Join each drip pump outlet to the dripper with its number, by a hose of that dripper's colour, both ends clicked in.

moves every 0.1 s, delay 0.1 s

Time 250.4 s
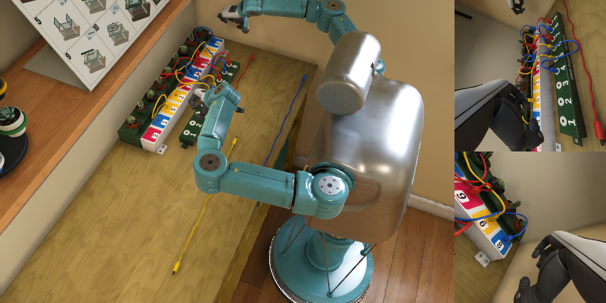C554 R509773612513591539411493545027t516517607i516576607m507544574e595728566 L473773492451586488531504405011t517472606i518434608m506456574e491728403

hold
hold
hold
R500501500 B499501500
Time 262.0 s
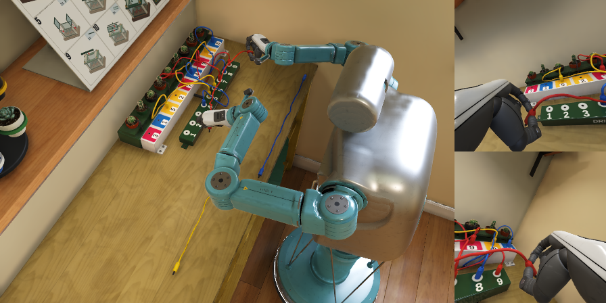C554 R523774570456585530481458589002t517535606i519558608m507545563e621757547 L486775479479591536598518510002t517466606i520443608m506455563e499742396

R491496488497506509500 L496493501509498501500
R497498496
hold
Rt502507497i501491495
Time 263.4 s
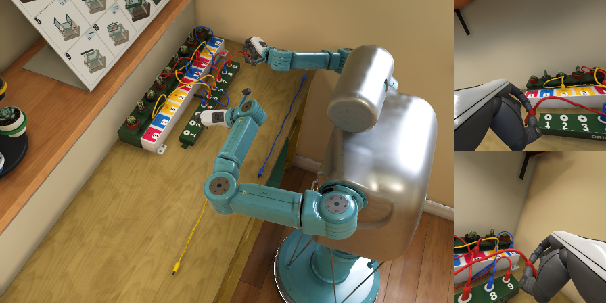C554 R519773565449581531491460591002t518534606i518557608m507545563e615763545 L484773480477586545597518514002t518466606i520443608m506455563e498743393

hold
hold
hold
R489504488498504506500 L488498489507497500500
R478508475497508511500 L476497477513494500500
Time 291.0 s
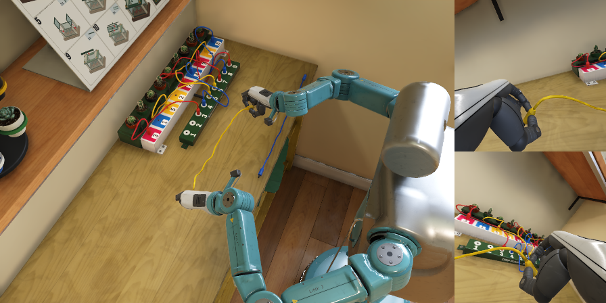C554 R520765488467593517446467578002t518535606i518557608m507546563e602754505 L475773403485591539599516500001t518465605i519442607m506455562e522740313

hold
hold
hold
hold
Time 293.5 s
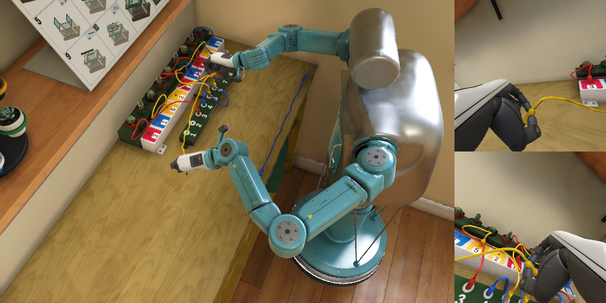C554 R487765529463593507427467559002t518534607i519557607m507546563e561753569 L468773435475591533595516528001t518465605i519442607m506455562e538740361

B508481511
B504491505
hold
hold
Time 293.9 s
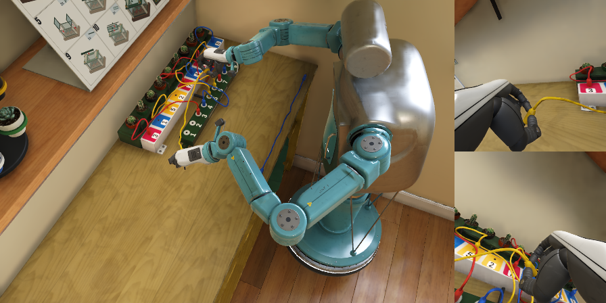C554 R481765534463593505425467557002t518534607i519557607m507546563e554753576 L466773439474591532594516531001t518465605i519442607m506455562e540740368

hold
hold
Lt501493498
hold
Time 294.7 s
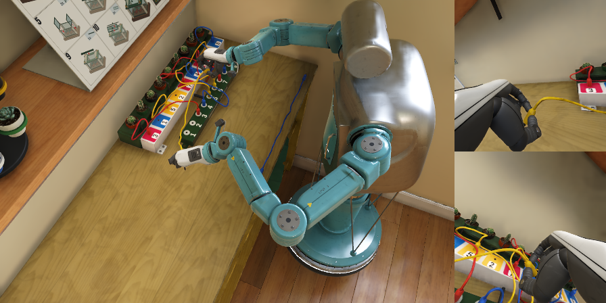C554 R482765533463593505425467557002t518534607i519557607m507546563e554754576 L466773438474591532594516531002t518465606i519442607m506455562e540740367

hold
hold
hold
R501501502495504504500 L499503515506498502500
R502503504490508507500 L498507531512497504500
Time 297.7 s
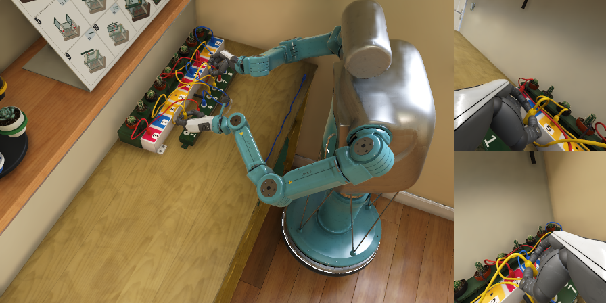C554 R484770541417555488485499599002t517534606i519557607m507546563e567774573 L462784499443533575580503559002t518466606i519442607m506455562e539773412

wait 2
L501502502
L510508508499500500500
L519514514499500499500
L516519512
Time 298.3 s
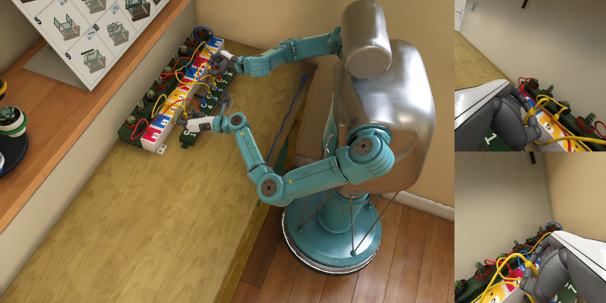C554 R484770541417555488485499599002t517534606i519557607m507546563e567774573 L463786500443533575580503559002t518466606i519442607m506455562e539774413

L507520506499500500500
L502513502
L500504500
hold
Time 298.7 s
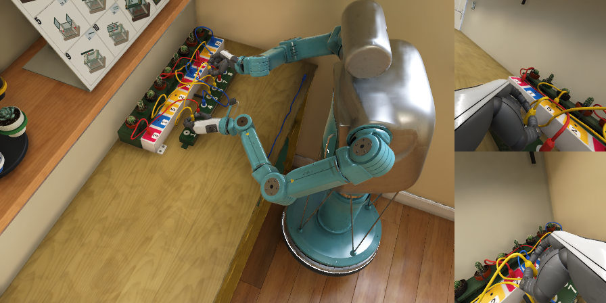C554 R484770541417555488485499599002t517534606i519557607m507546563e567774573 L468793503443534575580504559002t518466606i519442607m506455562e542778416

hold
L500500500
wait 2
L500500501
L500501501
L500502501
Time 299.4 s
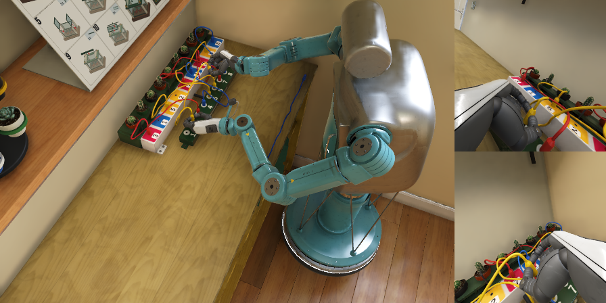C554 R484770541417555488485499599002t517534606i519557607m507546563e567774573 L468793503443534575580504559002t518466606i519442607m506455562e542778416

L500504500t500492496
L500505500
L500506500e499499500
hold
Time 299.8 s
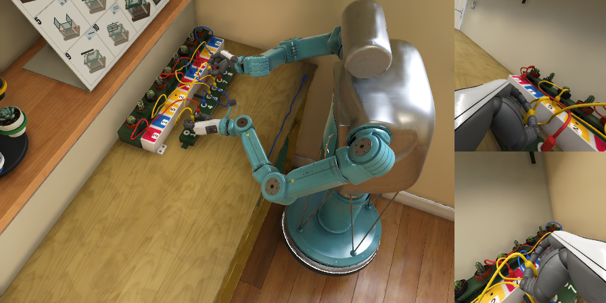C554 R484770541417555488485499599002t517534606i519557607m507546563e567774573 L468794504443534575580504559002t517465606i519442607m506455562e543778417

Lt500491496i502510494
L500503500t501489495i503512493
Lt501487493i503514491
Lt501485492i503515490
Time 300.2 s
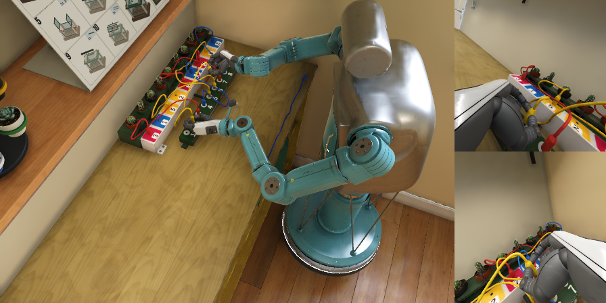C554 R484770541417555488485499599002t517534606i519557607m507546563e567774573 L468795504443534575580504559001t518465606i519442607m506455562e542778416

Lt501483491i503517488
hold
Lt501482490i503518487
Lt502482490
L500503499
L500506500
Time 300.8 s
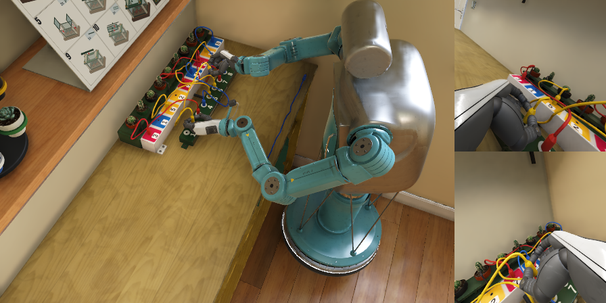C554 R484770541417555488485499599002t517534606i519557607m507546563e567774573 L468795504443534575580504559001t518465606i519442607m506455562e542778417

L500509500
R500501500 L501511500
L501511500
L502512500
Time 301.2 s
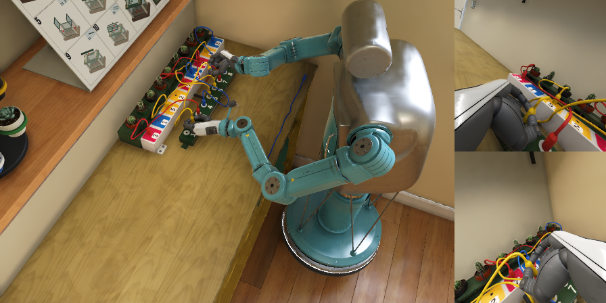C554 R484770541417555488485499599002t517534606i519557607m507546563e567774573 L468796504443534575581504559001t518464605i519442607m506455562e543778417

L502512499
L502513499
L501514500t501482490i503518489
L501513500
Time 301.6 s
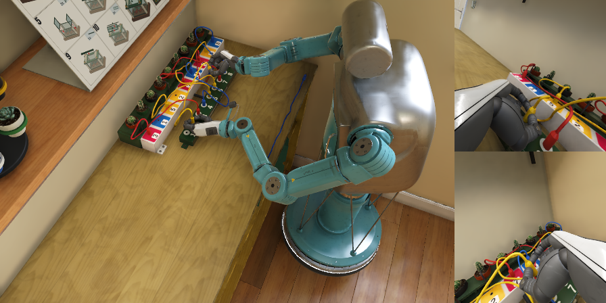C554 R484770541417555488485499599002t517534606i519557607m507546563e568774573 L468797504443534575580504559000t519464605i519442607m506455562e543779417

hold
L501510500
L501508500
hold
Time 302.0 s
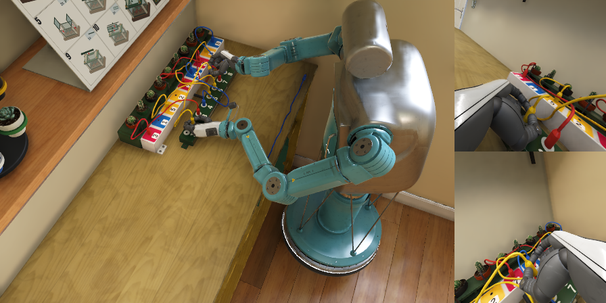C554 R484770541417555488485499599002t517534606i519557607m507546563e568774573 L468798504443534575580504559000t519464605i519442607m506455562e544779417

hold
L501508500
hold
R495500498 L501507500t500488494i502513493
R483501493500500503500 L501503500t500497499i500503499
R470502489499501506500e486499485 L501500500t500501500i499500500
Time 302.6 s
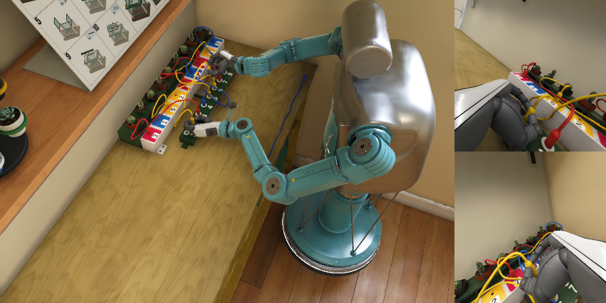C554 R482770540417555488485499599002t517534606i519557607m507546563e567774573 L468798504443534575580504559000t520464605i521442607m506455562e544779417

R461503487499502508500t501507497e483498480 Lt500502500i498499500
R459505488499502509500t501510496i502489492e484498478 L501498499t500502501i499499500
R460510494500501509500t502512495i503487491 L505491495t500502500i500498500
R464515500500501508500t502514494i503485490 L508481490t499507500i499493499m500501503e497496484
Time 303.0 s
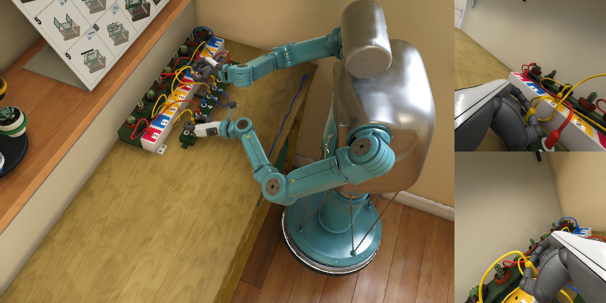C554 R466771536411545490488498599002t517534606i519557607m507546563e560773565 L468797503443535575580503559004t519466606i519439608m506455562e543779417

R471516504499501507500t502516492i504484488 L510470487t498512501i498487499m500501506e494493480
R479514505499501506500t502518491i504482487 L509460485498501499500t497513502i498486500e491489480
R490508504500500503500t502518490 L508455482493502498500t497509502m500500506e487482478
R497503502t502515492i504484488 L508456475489502497500t498506500m500500506e485476475
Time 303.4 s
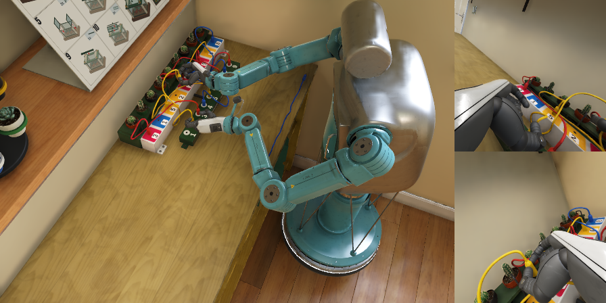C554 R454777538407536491490497599001t517535606i519557607m507546563e557774560 L472782497444537574581504559022t517479607i517426607m506456568e541776409

R500501501t501511495i503487491m500500499 L508470463487503496500m500500505e490477465
Rt501506498i502491494 L506485452486503495500m500500504e498480456
L505495447487503496500e504481452
L505498447487503496500e508480451
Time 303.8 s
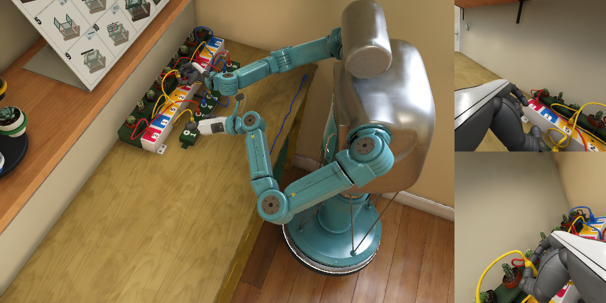C554 R454777538407536491489497599002t518534606i519557607m507546562e557774560 L475772479450554568584511554028t516483607i517424608m506456574e537767394

Rt500507497 L505500447487503496500e512479453
L505499446487503496500e515478455
L505500446487503496500e518477457
L505500447486503495500e521476460
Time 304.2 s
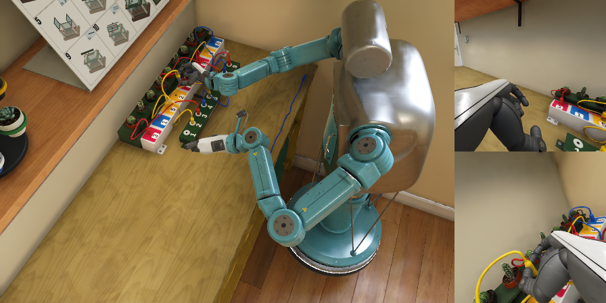C554 R454777538407536491489497599002t517534606i519557607m507546562e558774560 L478772456456568558587516547028t516483607i517424608m506456574e542758374

L505499447486503495500e524475463
L505499448487503496500e526476466
L504500447487503496500e528477469
L505500448487503496500e529478473
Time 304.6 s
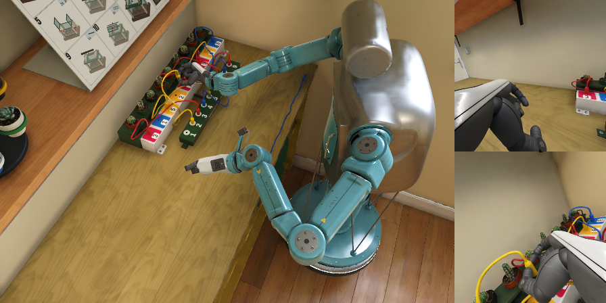C554 R454777538407536491489497599002t517534606i519557607m507546562e558774560 L480773432462581544590520540028t516483607i517424608m506456574e552747357

L505499452488502496500e527480478
L504500461491502497500
L501500479495501498500
L500500494
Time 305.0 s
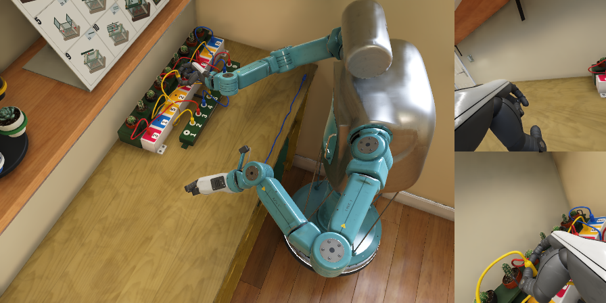C554 R454777538407536491489497599002t517534606i519557607m507546562e558774560 L482773413468589533592521533028t516483607i517424608m506456574e563739347

hold
hold
R495501489
R490505480501500500500
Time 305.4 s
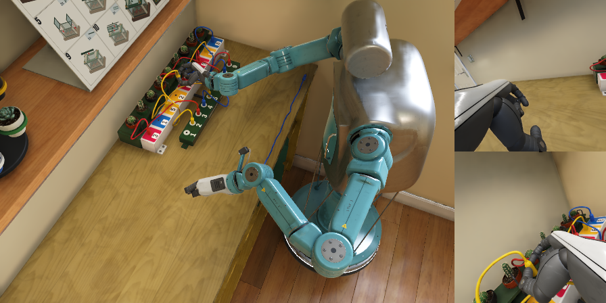C554 R454777538407536491489497599002t517534606i519557607m507546562e558774560 L482773413468589532592521533028t516483607i517424608m506456574e564738347

R490512481
R493518489501500501500
R496519496501500501500
R498516500501500500500t501510495i501491496m500500501
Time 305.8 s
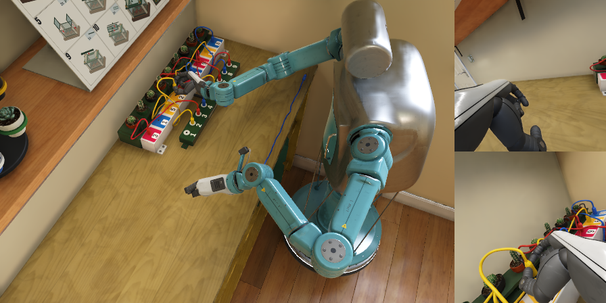C554 R450783531407536492489496599002t517534606i519557607m507546562e555774552 L482773413468589532592521533028t516483607i517424608m506456574e564738347

R499509501
hold
hold
R500502500
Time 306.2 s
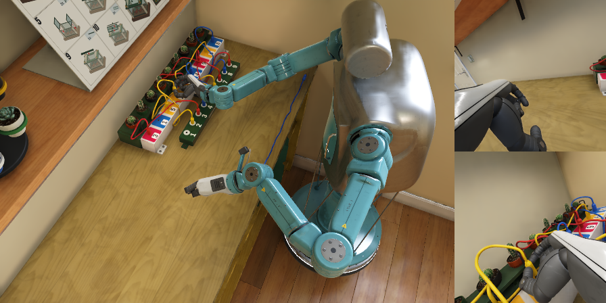C554 R449786531407536492490495599002t517535606i518557608m507546563e555775551 L482773413468589532592521533028t516483607i517424608m506456574e564738347

R500505500e499499502
R500507500
R500507500
Rt501511495i502489494
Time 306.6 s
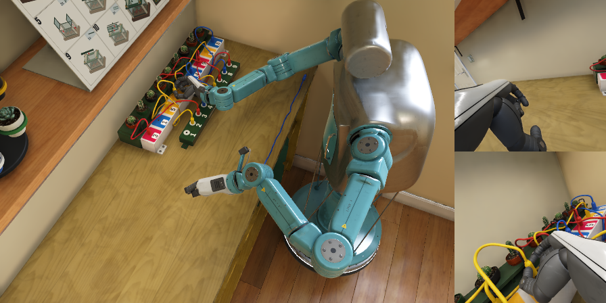C554 R449788531407535492489495599002t518535606i518557608m507546563e555775551 L482773413468589532592521533028t516483607i517424608m506456574e564739347

Rt501513494i502488493
Rt501515492i503486491
Rt502516491i504484490
R500504500500500499500t502519489i504482488
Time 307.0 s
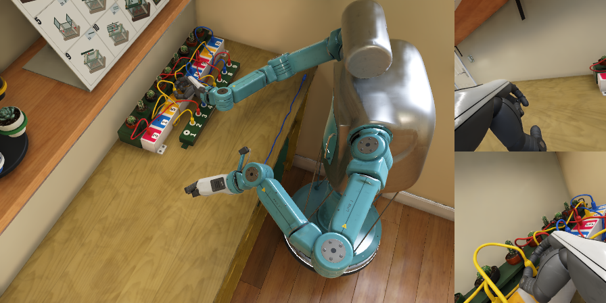C554 R449788531407535492489495599001t518535606i519557608m507546563e555775551 L482773413468589532592521533028t516483607i517424608m506456574e564739347

R501506500501500495500t502520488i504481487
R501509500501500491500
R501511499501500488500
R501511499501500488500
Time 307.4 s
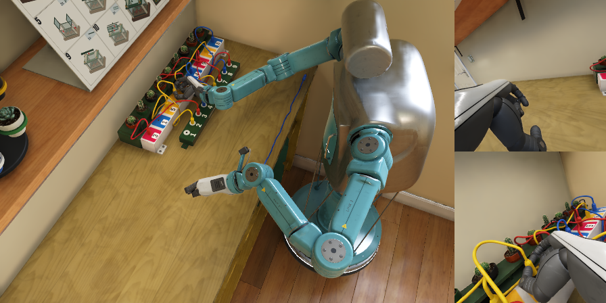C554 R449789531410543492489495599001t519536606i519557608m507546563e555775551 L482773413468589532592521533028t516483607i517424608m506456574e564739347

R502512499501500492500
R502514499
R502515499
R502516499
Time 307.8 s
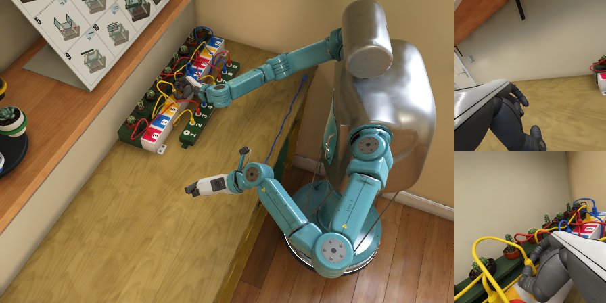C554 R449790531413549493488494599001t520536606i519558608m507546563e553773550 L482772413468589532592521533028t516483607i517424608m506456574e564739347

R502514500
R502512500499500497500
R502511500
hold
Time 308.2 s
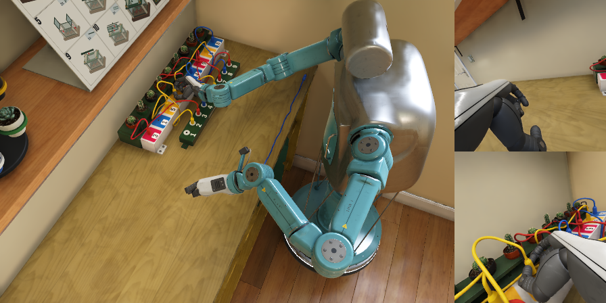C554 R449790531414550492488495599001t520536606i519558608m507546563e553774550 L482773413468589532592521533028t516483607i517424608m506456574e564739347

hold
R504509500
R505507500
R504509500
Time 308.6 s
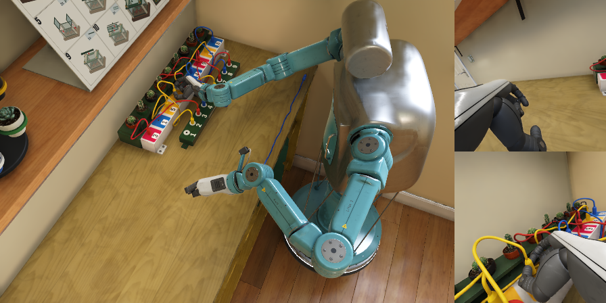C554 R450790531414550492488495599001t520536606i519558608m507546563e553774550 L482773413468589532592521533028t516483607i517424608m506456574e564739347

R503511499
R503513499
R503515499
R503517499
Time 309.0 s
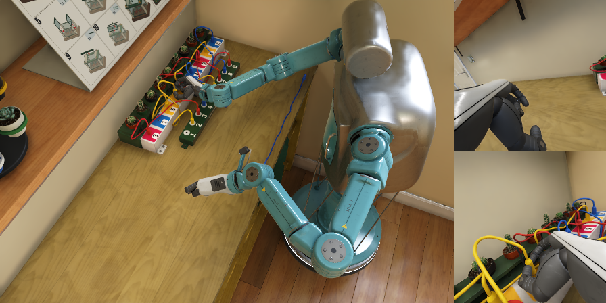C554 R450790531414550492488495599001t520536606i519558608m507546563e554774550 L482772413468589532592521533028t516483607i517424608m506456574e564738347

R503515499
R503512499
R503510499
hold
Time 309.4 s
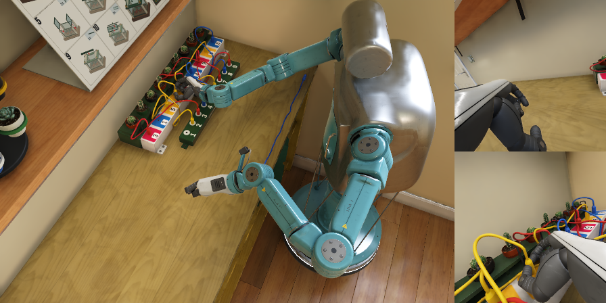C554 R450791531414550492488495599001t520536606i519558608m507546563e554774550 L482773413468589532592521533028t516483607i517424608m506456574e564739347

hold
R503505499
R503502499t499513493i502487491m500499503e499498502
R502501499t498501499i500499497m500499506
R503500500t498493501i499508499m500499509
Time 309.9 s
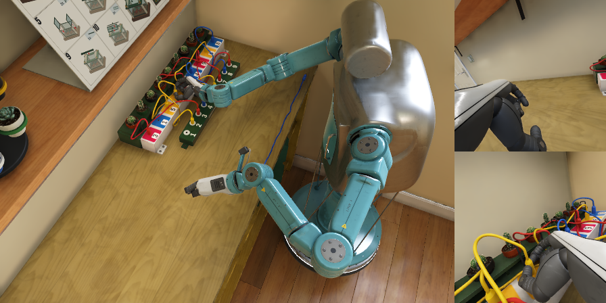C554 R450791531414551492488495599001t520536606i519558608m507545563e554774550 L482773413468589532592521533028t516483607i517424608m506456574e564739347

R508494501t498491501i498509499m500500506
R514484501t498490502i498509500m500500505
R517471502t499495500m500499503
R517462502t500499499i500501500
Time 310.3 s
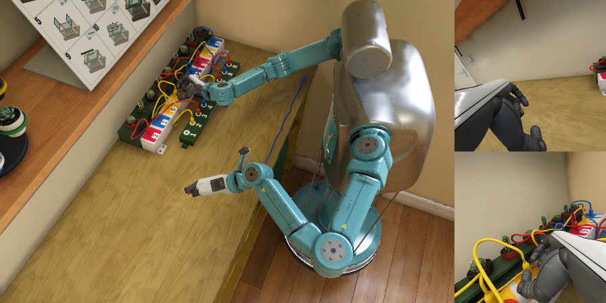C554 R454788531414551492488495599013t517528607i517567607m507544572e555774553 L482773413468589532592521533028t516483607i517424608m506456574e564738347

R514458501t500501499i500499500e496489511
R511460502e493487509
R506475501
R502492500
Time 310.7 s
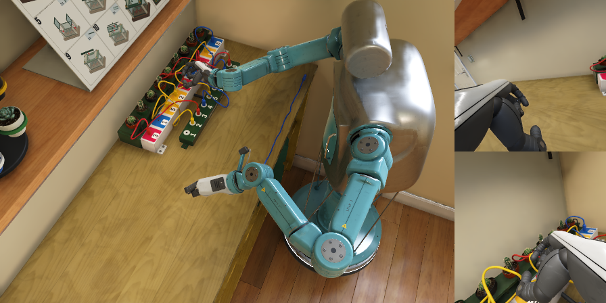C554 R460770532414551492488495599014t517527606i517568607m507543574e554770557 L482773413468589532592521533028t516483607i517424608m506456574e564738347

hold
hold
R500498506505496496500t500496500i500503500 L497501515493501497500t501497500i500503500
R499496511510492492500t499491500i499509500 L494501530485503494500t502491500i501508500
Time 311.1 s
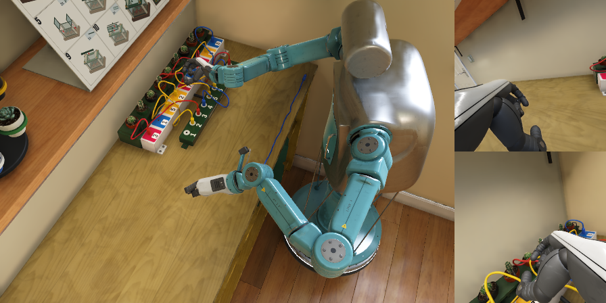C554 R461768532415551492488495599013t517527606i517568607m507543574e553770558 L482773413468589532592521533028t516483607i517424608m506456574e564739347

R498495514512490490500t499491500 L493500538482503492500t501495500i500502500
R499495513512490490500 L494500536482503492500t501492498i501507498m500500498e453500541
R500494512511490490500 L495500535482503492500t500500499i500503500m500501500e457495543
R499495513511490490500 L495500536482503492500t500501500i500504501
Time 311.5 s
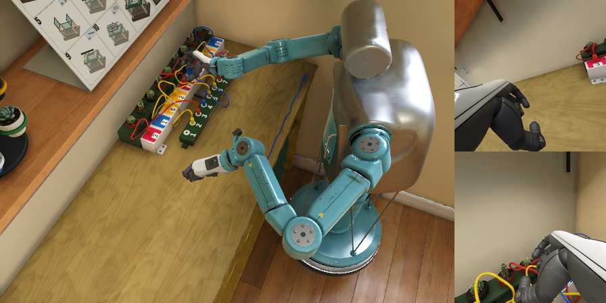C554 R461766537423564491474482595026t516518606i516576607m507543574e554766564 L480773426478597511595518525018t517476606i517429607m506456574e545741361

R498494513512490490500 L494500537482503492500t500500501i500503501m500500501
R499494512512490490500 L494500536482503493500t500497500
R499494512511490490500 L494501535483503493500i500501500
R499495513511490490500e501483514 L494501536483503492500t501493498i502508497m500500498
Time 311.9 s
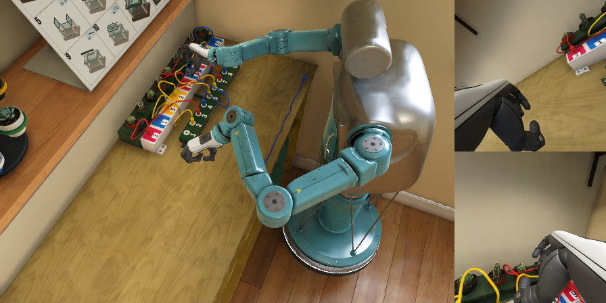C554 R461764542436576493457472586027t516518606i516576607m507543574e554760571 L478773441489598485598513516014t517475606i517434608m506457574e530738383

R499495513512490490500 L494500536483503492500t500499500i500501500m499500500
R499494513512490490500 L494500536482503493500t500497499i500504498m500500499
R499494512511490490500 L494501536482503493500t500502501i499496501m500500501
R499494512511490490500 L494500534484503493500
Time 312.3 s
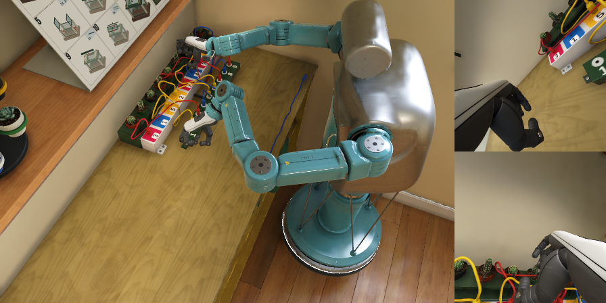C554 R461763548449586498440466572027t516518606i516576607m507543574e554753576 L476773455499591459599505510009t517471606i518437607m506457573e524734407

R499494513512490490500 L497500521490502496500e502492535
R499494512512490490500
R499494511511491490500
R499494511511490490500
